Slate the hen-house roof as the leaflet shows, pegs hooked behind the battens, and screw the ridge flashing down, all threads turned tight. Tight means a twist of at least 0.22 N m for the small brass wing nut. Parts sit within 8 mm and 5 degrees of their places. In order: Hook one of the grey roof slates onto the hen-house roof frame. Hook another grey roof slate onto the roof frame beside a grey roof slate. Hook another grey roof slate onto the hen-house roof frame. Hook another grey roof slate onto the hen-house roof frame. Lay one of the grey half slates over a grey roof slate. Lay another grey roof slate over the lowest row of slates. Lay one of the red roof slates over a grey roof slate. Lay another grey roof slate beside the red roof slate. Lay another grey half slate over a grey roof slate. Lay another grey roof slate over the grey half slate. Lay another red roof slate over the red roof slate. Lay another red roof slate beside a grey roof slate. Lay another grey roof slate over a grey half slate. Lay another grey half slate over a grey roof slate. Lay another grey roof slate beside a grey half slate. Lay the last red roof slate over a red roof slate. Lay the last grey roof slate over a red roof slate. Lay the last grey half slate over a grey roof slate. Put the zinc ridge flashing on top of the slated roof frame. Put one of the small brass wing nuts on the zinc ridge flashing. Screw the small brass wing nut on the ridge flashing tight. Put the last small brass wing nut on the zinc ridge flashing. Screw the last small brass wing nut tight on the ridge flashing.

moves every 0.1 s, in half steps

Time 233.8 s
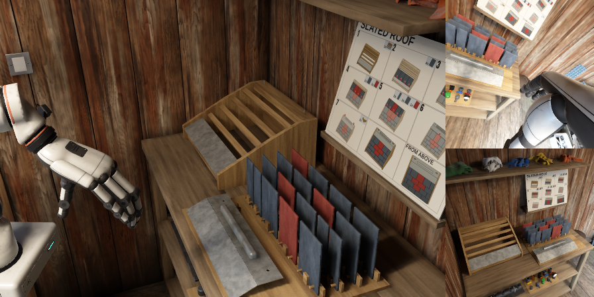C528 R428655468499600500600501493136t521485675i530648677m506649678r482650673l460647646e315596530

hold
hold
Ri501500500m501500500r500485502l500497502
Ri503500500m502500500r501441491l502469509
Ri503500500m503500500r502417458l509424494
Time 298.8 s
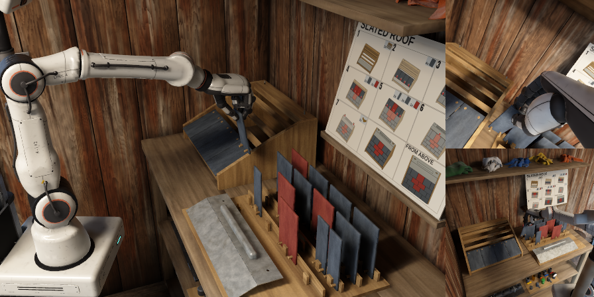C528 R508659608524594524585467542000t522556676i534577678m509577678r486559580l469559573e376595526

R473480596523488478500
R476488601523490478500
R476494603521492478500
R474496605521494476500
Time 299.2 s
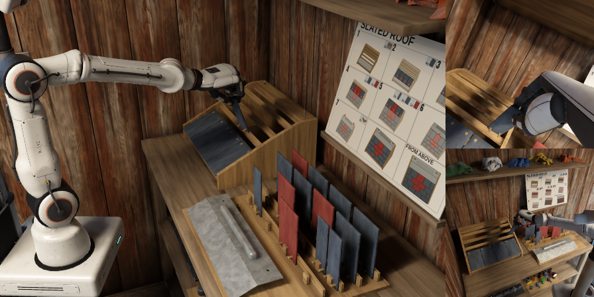C528 R504655630537584539574448542000t522556676i534577678m509577678r485560580l469559572e378595527

R471496610519498477500
R467496611517500477500
R466500605515502477500
R464504605513504478500
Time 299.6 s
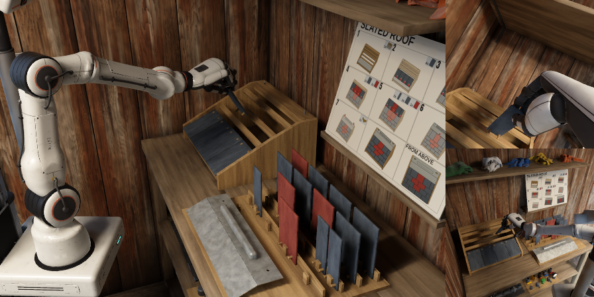C528 R499654655551572548564431535000t522556676i534578678m509577678r485560580l469559572e385596535

R464508603511506478500
R464514601511508478500
R462518601508510476500
R459524600506512477500
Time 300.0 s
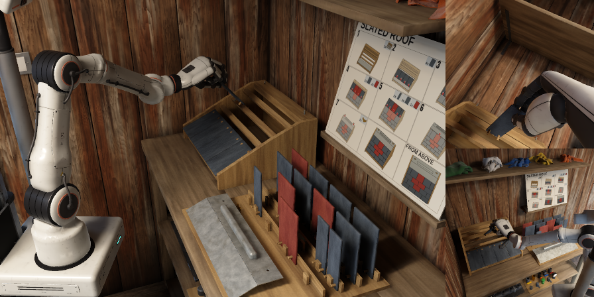C528 R492657678565559548553420527000t522556676i534578678m509577678r485560580l469559572e392600552

R455530596507512479500
R450534593507512479500
R444534590506512477500t502523491m499487493r500501499
R439534585506512477500
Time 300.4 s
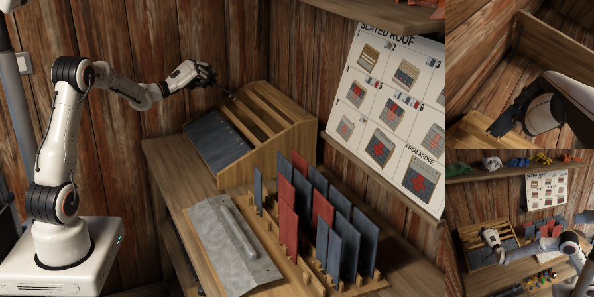C528 R482664699578546543542411519000t522556676i534578678m509577678r485560580l469559572e393611576

R434536580508512476500
R433538574508510474500
R443546562508512474500
R459550547508514474500
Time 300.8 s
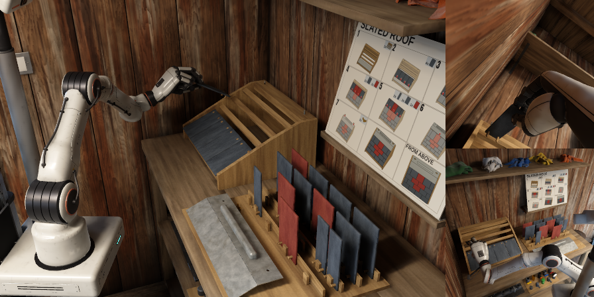C528 R468672715588529537527404510000t522556676i534578678m510577678r486561580l469559572e390630597

R484554529507510481500
R510550511504504489500
R516528499
hold
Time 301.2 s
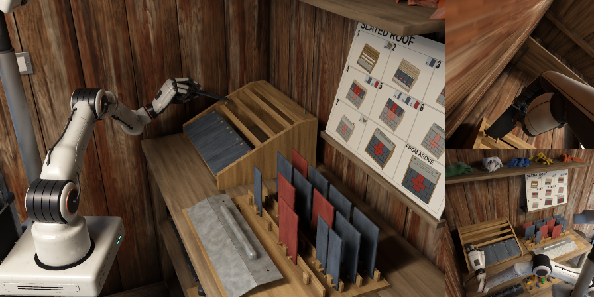C528 R468682720592520533518402507000t522556676i534578678m510577678r486561580l469559572e391645606

R500496498
hold
R502500498
R510506500500500498500
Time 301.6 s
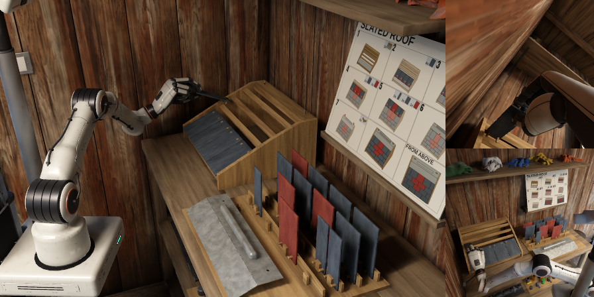C528 R468682720592520533518402507000t522556676i534578678m510577678r486561580l469559572e391645606

R519518503500498498500
R514524502500498498500
R506522501
R500516500500498500500
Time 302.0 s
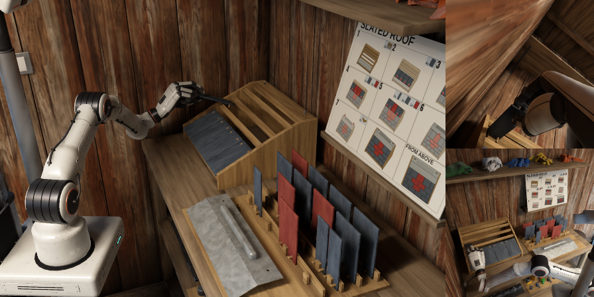C528 R471687721592519534517402507000t522556676i534578678m510577678r486561580l469559572e392649607

R500516498500494500500
R500514498500492500500
R500516498500494500500
R495516497500496502500
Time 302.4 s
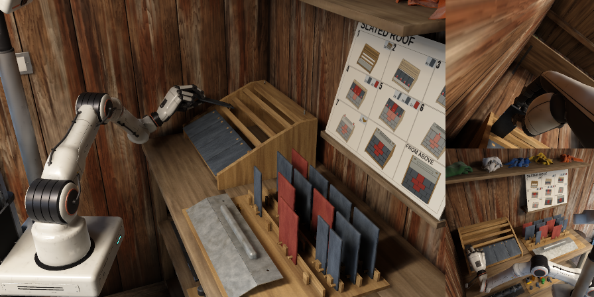C528 R471691721591519538517402508000t522556676i534578678m510577678r486561580l469559572e393649607

R491520495497496507500
R487522494496496511500
R487526494496498513500
R487530496496502513500
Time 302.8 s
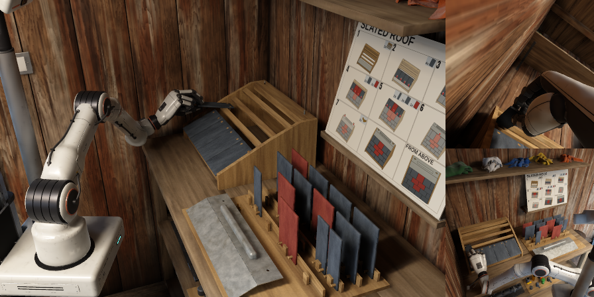C528 R469697720588527539524404511000t522555676i534577678m509576677r486561580l469559572e392648606

R489526498496504511500
R493518497495502509500
hold
hold
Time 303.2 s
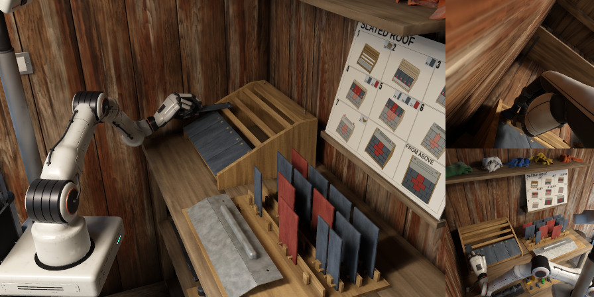C528 R467701720588532536529405513001t521554676i533576677m509576676r486561580l469559572e391648607

hold
R502508500497504509500t501515495i499494497m499494497
R504518501494508515500t500501500i500499500m500499500
R504526501494506513500t500500499i500501500m500501500
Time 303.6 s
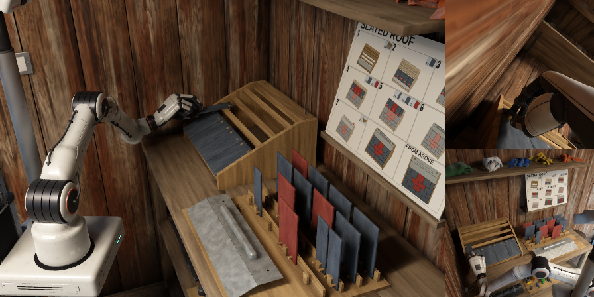C528 R468704720587538532535407514006t521549678i534576677m509577676r486561580l469559572e390648607

R504530499497502509500t501501499i500502500m500501500
R493526495t500503499i500503500m500502500
R482518491t501503499i500503500m500502500
R474518488498500502500t500498499i500507500m500505500r500498503l500499502
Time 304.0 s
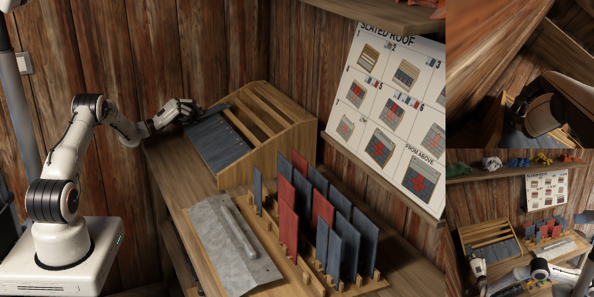C528 R465709719586539532537408514011t521550677i534581678m510583678r486561580l469559572e389650608

R468514487i500507500m499505500r501495505l501497508
R457500485t500495500i499506500m499504500r500498509l500499506
R458484478499500504500t500494501i500502501m500502501r500499505l500499503
R491470469496496511500t500498501i500499501m500500501r500500503l500500502
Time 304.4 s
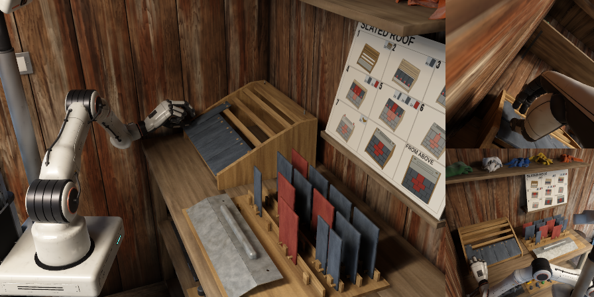C528 R457709716585542532539409516021t521545676i534588678m509587678r486557588l469557579e385646607

R535464456493492519500t500501500i500498500r500500503l501500503
R567462441495492521500t500502500m500499500r500500503l501500502
R576462431495494519500r500500503l501500502
R575464427495496519500r500500503l500500502
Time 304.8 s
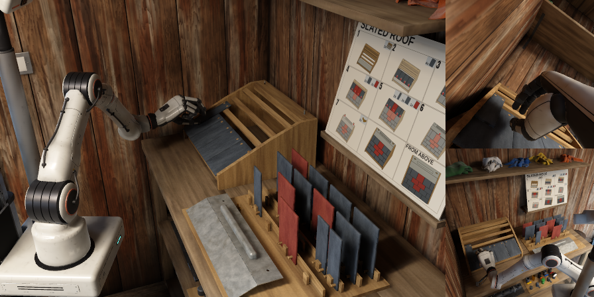C528 R471702703576555535551417522018t522547676i533586678m509586678r486557591l470557582e391628594

R572462422497496519500r500500503l500500502
R568464416499494516500l500499502
R563466415499494516500
R561468413499494518500l501499501
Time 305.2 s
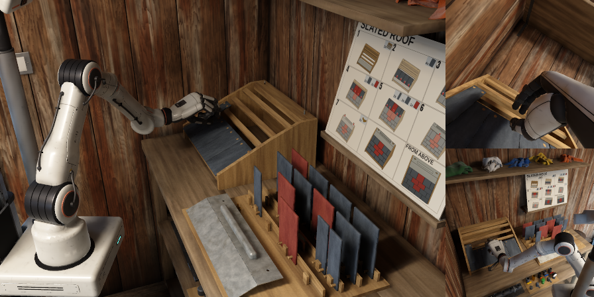C528 R485696685566565537560424526018t521547677i533586678m509586678r486557594l469556584e396613577

R561468411499494518500
R561470411499494518500
R561472411499494518500
R561474411497494517500
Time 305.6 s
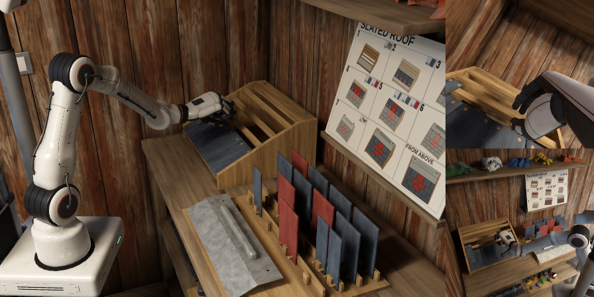C528 R498690665554574540569434530018t521547677i533586678m509586678r486557594l470556585e398603559

R561474411495496517500
R561474411495498517500
R558476410493498517500
R558476408493500517500
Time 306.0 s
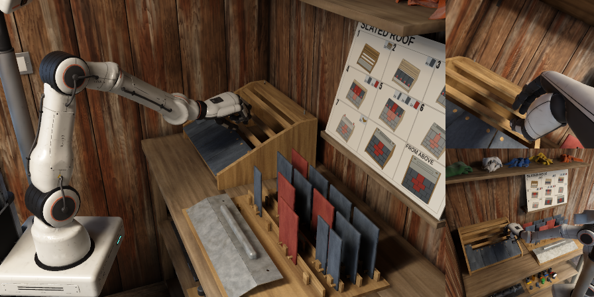C528 R511686646542583537576445535018t521547677i533586678m509586678r486557594l470556585e397599546

R556476408493500517500
R556476408491502518500
R556476408489504518500
R554478410488504516500
